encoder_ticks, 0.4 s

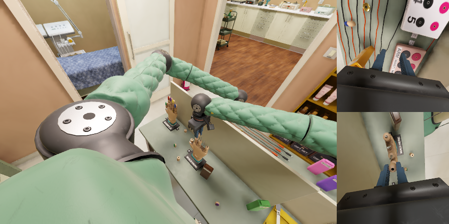R joints 82 -6 -104 100 -98 87 18, 489 303 1066, -1 -14 -99, -100 0 0, 19. L joints 77 46 -103 90 80 -67 -43, 812 306 952, 0 0 -100, -100 0 0, 38. Torso joints 916. Base. Head 53 46. Camera 116 72 1675, 41 55 -73, 80 -60 -1
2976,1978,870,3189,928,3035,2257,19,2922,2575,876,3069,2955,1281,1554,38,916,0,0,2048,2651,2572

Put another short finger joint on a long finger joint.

2961,1976,853,3177,911,3021,2253,0,2922,2575,876,3069,2955,1281,1554,38,916,0,0,2048,2650,2571
